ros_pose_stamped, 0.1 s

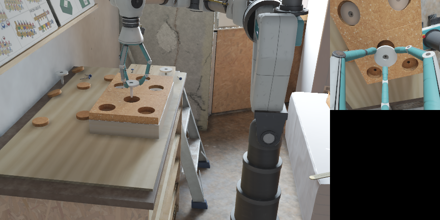R 468 -222 155, 1 3 -100, -70 72 1, 50, tips 0 -29 199, 27 16 199, -28 17 199. Base. Camera 167 1117 690, 12 -90 -43, -99 -14 1
pose: {position: {x: 0.4678, y: -0.2219, z: 0.1547}, orientation: {x: -0.375, y: 0.927, z: 0.011, w: 0.010}}
gripper: {position: 0.0496}
thumb: {thumb_x: 0.0000, thumb_y: -0.0292, thumb_z: 0.1989}
index: {index_x: 0.0270, index_y: 0.0163, index_z: 0.1992}
middle: {middle_x: -0.0282, middle_y: 0.0169, middle_z: 0.1993}
base: {forward: 0.0000, left: 0.0000, turn_left: 0.000}

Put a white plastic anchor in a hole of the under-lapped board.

pose: {position: {x: 0.4672, y: -0.2215, z: 0.1465}, orientation: {x: -0.375, y: 0.927, z: 0.012, w: 0.010}}
gripper: {position: 0.0345}
thumb: {thumb_x: 0.0000, thumb_y: -0.0203, thumb_z: 0.1969}
index: {index_x: 0.0130, index_y: 0.0097, index_z: 0.1960}
middle: {middle_x: -0.0126, middle_y: 0.0093, middle_z: 0.1953}
base: {forward: 0.0000, left: 0.0001, turn_left: 0.000}
